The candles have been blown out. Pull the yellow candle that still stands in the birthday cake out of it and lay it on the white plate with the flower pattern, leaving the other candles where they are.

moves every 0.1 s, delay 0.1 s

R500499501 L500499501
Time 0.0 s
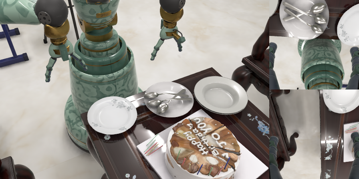C545 R459608380500600500590500545083t500451596i500549597e401573403 L527619416500600500411500455083t500550596i500451597e559546461

L500500501
R500498501 L500503501e504511499
Re502504498 L500506501e508519500
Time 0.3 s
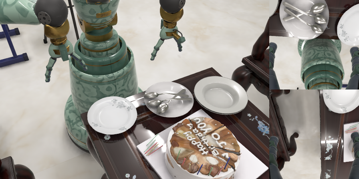C545 R459608380500600500590500545083t500451596i500549597e401573403 L527619416500600500411500455083t500550596i500451597e559546461

Re502507498 L500508501e508523500
Re502508497 L500510501e507524500
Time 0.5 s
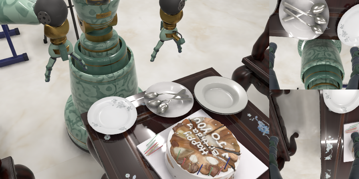C545 R459608380500600500590500545083t500450596i500549597e401574403 L527621415500600500411500455083t500550596i500451597e561550461

Re502510497 L500513501e507526499
Re503511496 L501515501e508528499
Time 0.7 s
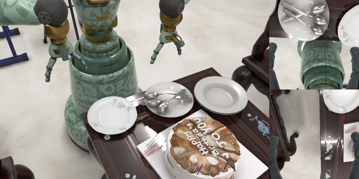C545 R459608380500600500589500545083t500450596i500549597e401575402 L527623415500600500411500455083t500550596i500451597e563555461

R500498502e503512496 L500516502e507530499
Re504514495 L500519502e507533498
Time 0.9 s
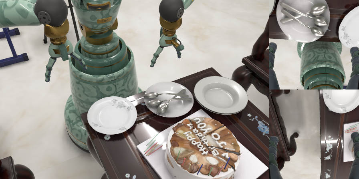C545 R459608380500600500589500545083t500450596i500549597e401578402 L527627415500600500411500455083t500550596i500451597e564561461

Re504515495 L500519501e507533498
Re505514495 L500520501e507533497
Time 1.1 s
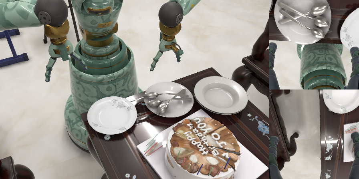C545 R459608380500600500590500545083t500450596i500549597e401581401 L527630416500600500411500455083t500550596i500451597e566568461

Re505514495 L500521501e506533497
Re505513495 L500521501e505533496
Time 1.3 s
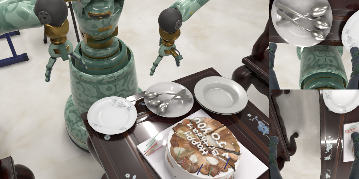C545 R459608380500600500590500545083t500450596i500549597e402584400 L527636416500600500411500455083t500550596i500451597e568575461

Re506514494 L500520501e506534497
Re507515494 L500519501e506535497
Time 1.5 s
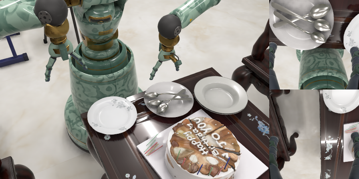C545 R459608380500600500589500545083t500450596i500549597e403586399 L527641416500600500411500455083t500550596i500451597e569582460

Re507515493 L500518501e505534497
R500499501e506513494 L500517501e505532497
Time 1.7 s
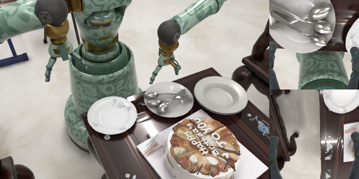C545 R459608380500600500590500545083t500450596i500549597e404590398 L527645416500600500411500455083t500550596i500451597e570590460

Re504508496 L500515501e504530497
Re503503498 L500513501e503527498
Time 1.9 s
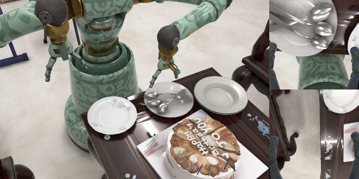C545 R459608380500600500589500545083t500450596i500549597e405593397 L527648416500600500411500455083t500550596i500451597e571596460

Re502501499 L500511501e502524498
R500501501e502502499 L500509501e502521498
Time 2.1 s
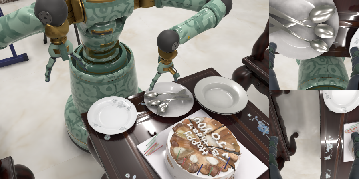C545 R459608380500600500590500545083t500450596i500549597e405593397 L527652416500600500411500455083t500550596i500451597e572602459

L500506501e501518498
L499503501e500515499
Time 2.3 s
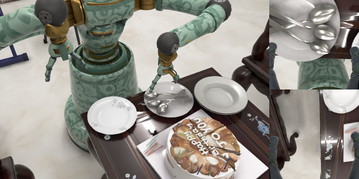C545 R459608380500600500590500545083t500450596i500549597e405594397 L527654416500600500411500455083t500550596i500451597e573607459

Le500510500
L500500501
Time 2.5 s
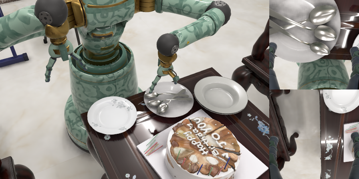C545 R459608380500600500590500545083t500450596i500549597e405594397 L527655416500600500411500455083t500550596i500451597e573610459

hold
hold
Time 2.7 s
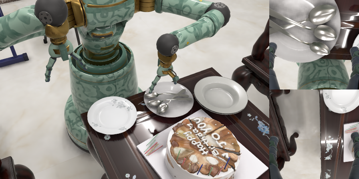C545 R459608380500600500590500545083t500450596i500549597e405594397 L527655416500600500411500455083t500550596i500451597e573611459

hold
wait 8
R509502498501493501500t500502500i500497500e509497496
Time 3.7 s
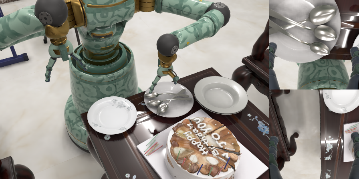C545 R459608380500600500590500545083t500450596i500549597e405594397 L527655416500600500411500455083t500550596i500451597e573611459

R519505494503484502500t500510498i500488496e518492493
R530508490505474504500t500512495i500488495e529485491
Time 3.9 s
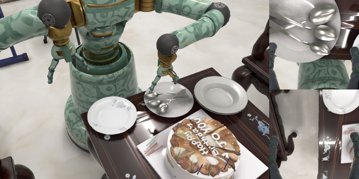C545 R462609379499600502586500551083t500452597i500547597e406593396 L527655416500600500411500455083t500550596i500451597e573611459

R538511487505466506500t500511493i500488491e541480490
R543513485505461508500t500509491i500489490e551478492
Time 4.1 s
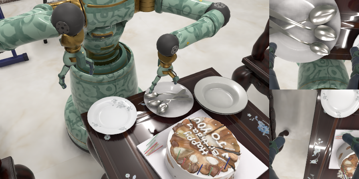C545 R469611376495600505573500569064t500461594i500536594e412590394 L527655416500600500411500455083t500550596i500451597e573611459

R544515484504458510500t500512492i500490492e558478496
R543515484502457510500t500511495i500490496e560483500
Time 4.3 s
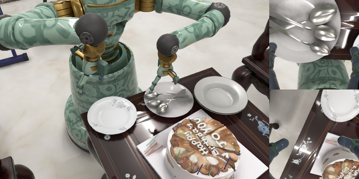C545 R478615372486599506549501587051t500467588i500529587e423585392 L527655416500600500411500455083t500550596i500451597e573611459

R541514484501456510500i500490498e561490503
R539514485499456510500t500511499i500490500e556500504
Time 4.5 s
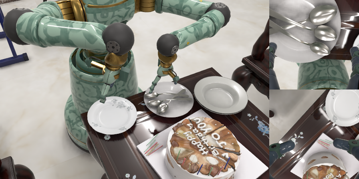C545 R487618369477597502519503598038t500475585i500524585e435581392 L527655416500600500411500455083t500550596i500451597e573611459

R537514486497456510500t500514497i500493498e549507505
R534515486496456510500t500507500i500496500
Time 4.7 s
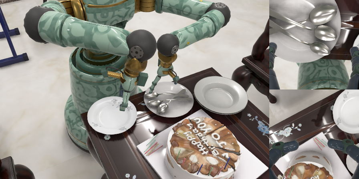C545 R495621365471595492486504599026t500481585i500518585e447580393 L527655416500600500411500455083t500550596i500451597e573611459

R532514486494456510500t500503498i500492496
R529513486493456508500t500507495i500483489
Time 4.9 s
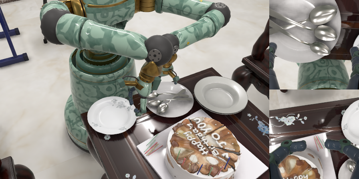C545 R503624361468592479454504589018t500486584i500516584e456582394 L527655416500600500411500455083t500550596i500451597e573611459

R527514486492456507500t500497500i500497500
R525514487490456505500t500497502i500506504
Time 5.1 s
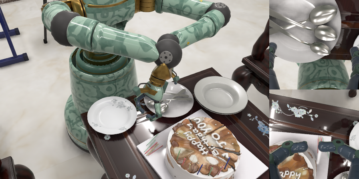C545 R509627358472589464427505569005t500490581i500506579e461584395 L527655416500600500411500455083t500550596i500451597e573611459

R523513487490456504500
R520513487489456502500
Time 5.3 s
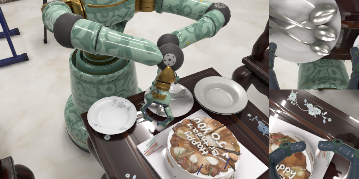C545 R514630355480586453413506548011t500486583i500509582e462586395 L527655416500600500411500455083t500550596i500451597e573611459

R518513487489457500500t500499501
R515512488490460498500
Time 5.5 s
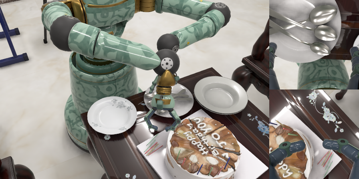C545 R520634351500580440401506508018t500485584i500514584e460587394 L527655416500600500411500455083t500550596i500451597e573611459

R511510489491464498500
R507508491494472498500
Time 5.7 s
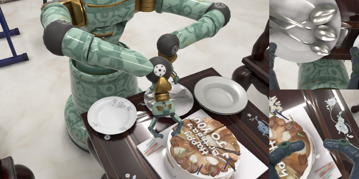C545 R524636348519576437402507479019t500484585i500515584e456589392 L527655416500600500411500455083t500550596i500451597e573611459

R505505494496481498500
R502502498498490498500
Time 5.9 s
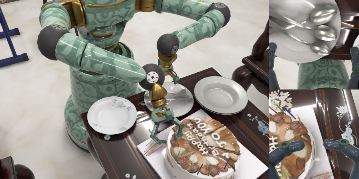C545 R525638346531573439408507461019t500484585i500515584e453591390 L527655416500600500411500455083t500550596i500451597e573611459

R500500500
hold
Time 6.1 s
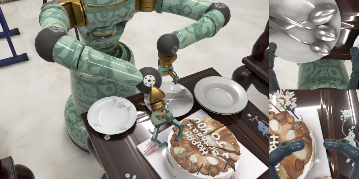C545 R526638346536572440411507455019t500484585i500515584e451592390 L527655416500600500411500455083t500550596i500451597e573611459

hold
hold
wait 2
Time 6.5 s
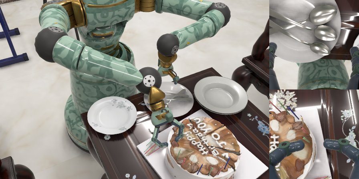C545 R526638346536572440411508456019t500484585i500515584e451592390 L527655416500600500411500455083t500550596i500451597e573611459

R498498502
hold
hold
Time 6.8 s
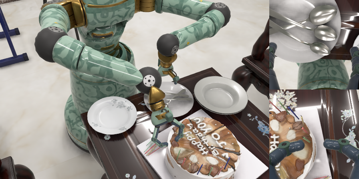C545 R526638346536572440411508456019t500484585i500515584e451592390 L527655416500600500411500455083t500550596i500451597e573611459

hold
R505501496500499500500
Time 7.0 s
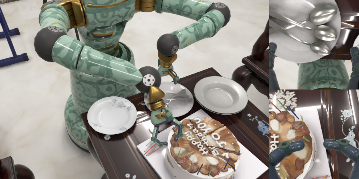C545 R526638346536572440411508456019t500484585i500515584e451592390 L527655416500600500411500455083t500550596i500451597e573611459

R511503491501497499500
R517507487503495499500
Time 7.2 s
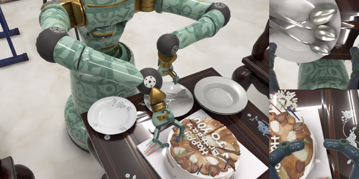C545 R527638344537572441411508455019t500484585i500515584e452593390 L527655416500600500411500455083t500550596i500451597e573611459

R520511485504493499500
R518517486504491499500
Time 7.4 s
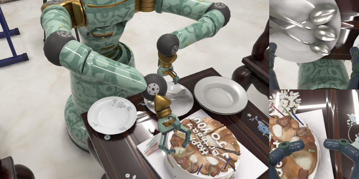C545 R530640342539573444413509452019t500484585i500515584e456596390 L527655416500600500411500455083t500550596i500451597e573611459

R514521490504490498500
R508520495503493498500
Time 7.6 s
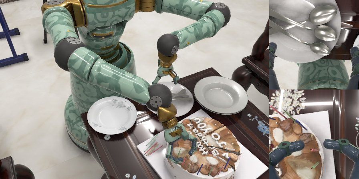C545 R535645338544575450417512445019t500484585i500515584e461601391 L527655416500600500411500455083t500550596i500451597e573611459

R503516500501496499500
R501509502
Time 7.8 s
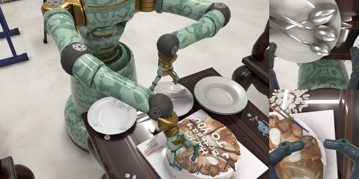C545 R537649337547575454420514442019t500484585i500515584e464606391 L527655416500600500411500455083t500550596i500451597e573611459

R500505502
R499502502500500500500
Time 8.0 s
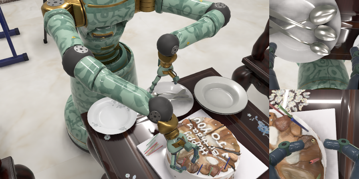C545 R538651337547575454420514441019t500484585i500515584e464608392 L527655416500600500411500455083t500550596i500451597e573611459

hold
hold
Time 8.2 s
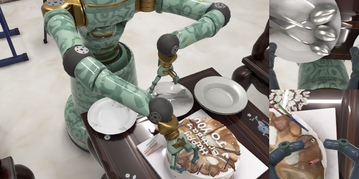C545 R538652337547575454420514441019t500484585i500515584e465608392 L527655416500600500411500455083t500550596i500451597e573611459

hold
hold
R498498502
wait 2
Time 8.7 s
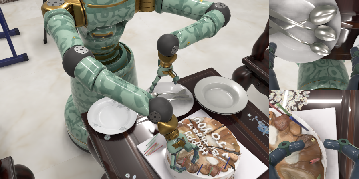C545 R537651337547575454420514441019t500484585i500515584e465608392 L527655416500600500411500455083t500550596i500451597e573611459

hold
Rt500506500i500495500
hold
Rt500505500i500495500
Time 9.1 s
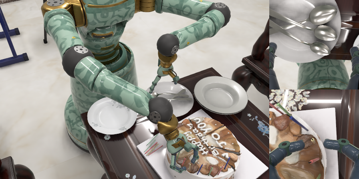C545 R537651337547575454420514441017t500486585i500514585e464608392 L527655416500600500411500455083t500550596i500451597e573611459

Rt500503500i500495500
Rt500502500i500495500
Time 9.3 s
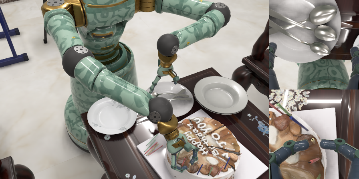C545 R537651337547575454420514441010t500490585i500511585e464608392 L527655416500600500411500455083t500550596i500451597e573611459

Rt500503500i500495500
Rt500503500i500495500
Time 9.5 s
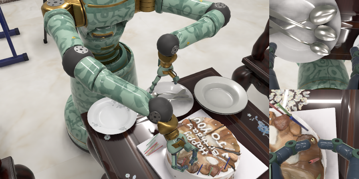C545 R537651337547575454420514441006t500491585i500508585e464608392 L527655416500600500411500455083t500550596i500451597e573611459

Rt500504500i500495500
Rt500504500
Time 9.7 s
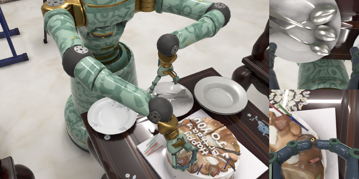C545 R537651337547575454420514441002t500493585i500506585e464608392 L527655416500600500411500455083t500550596i500451597e573611459

Rt500500499i500499499
Rt500502497i500494496
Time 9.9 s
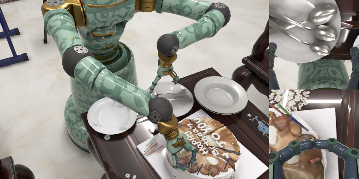C545 R537651337547575454420514441000t500494585i500504586e464608392 L527655416500600500411500455083t500550596i500451597e573611459

Rt500505495i500490492
Rt500507494i500488491
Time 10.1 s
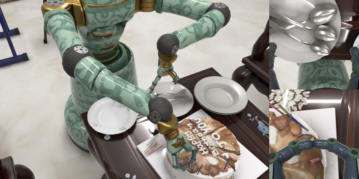C545 R537651337547575454420514441000t500494585i500504585e464608392 L527655416500600500411500455083t500550596i500451597e573611459

Rt500506495i500490492
Rt500504497i500493495
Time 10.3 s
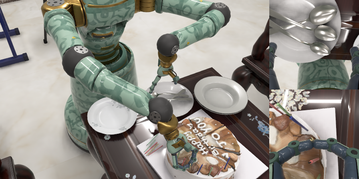C545 R537651337547575454420514441000t500494584i500504585e464608392 L527655416500600500411500455083t500550596i500451597e573611459

R498497502t500504498i500494496
hold
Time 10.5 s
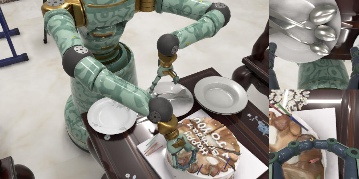C545 R537651337547575454420514441000t500494585i500504585e464608392 L527655416500600500411500455083t500550596i500451597e573611459

R498496501
R498495501
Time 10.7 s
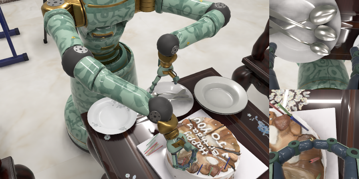C545 R537651337547575454420514441000t500494585i500504585e464608392 L527655416500600500411500455083t500550596i500451597e573611459

R498495501
R498496502
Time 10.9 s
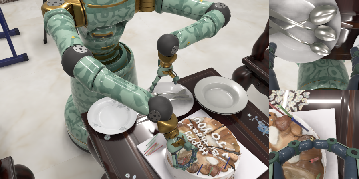C545 R537650337547575454420514441000t500494585i500504585e464607392 L527655416500600500411500455083t500550596i500451597e573611459

R498496502
R498495501
